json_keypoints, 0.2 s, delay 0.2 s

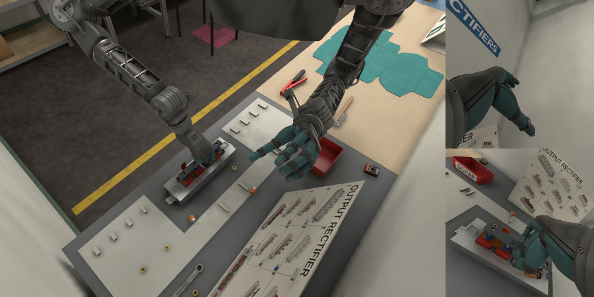R 308 -105 81, -2 -2 -100, 39 92 -3, 7, tips 18 31 107, 19 61 108, 7 45 63, -10 43 56. L 460 93 395, 77 -61 -15, -50 -44 -75, 96, tips 15 12 123, 21 -106 124, 4 -106 125, -13 -107 122. Base. Camera 745 87 805, -56 -16 -81, -30 95 3
{"right": {"points": [310.1, -102.0, 201.1, 302.5, -117.2, 81.6, 313.1, -92.1, 80.8], "thumb": [18.2, 30.9, 106.6], "index": [18.7, 61.5, 107.8], "middle": [6.5, 44.9, 62.8], "ring": [-9.9, 42.6, 55.8]}, "left": {"points": [367.5, 166.6, 413.1, 431.5, 67.2, 351.5, 489.3, 118.4, 438.1], "thumb": [15.0, 12.0, 123.1], "index": [21.1, -105.7, 124.2], "middle": [4.0, -106.2, 125.3], "ring": [-12.6, -106.9, 121.5]}, "base": [0.0, 0.0, 0.000]}

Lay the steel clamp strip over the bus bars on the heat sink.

{"right": {"points": [309.3, -102.4, 196.1, 303.1, -114.2, 76.4, 310.8, -95.8, 75.8], "thumb": [18.2, 36.4, 103.0], "index": [20.0, 52.6, 103.2], "middle": [6.6, 44.4, 63.1], "ring": [-9.9, 42.6, 55.7]}, "left": {"points": [367.1, 166.5, 412.9, 431.0, 67.0, 351.4, 488.8, 118.3, 437.9], "index": [21.1, -105.6, 124.2]}}
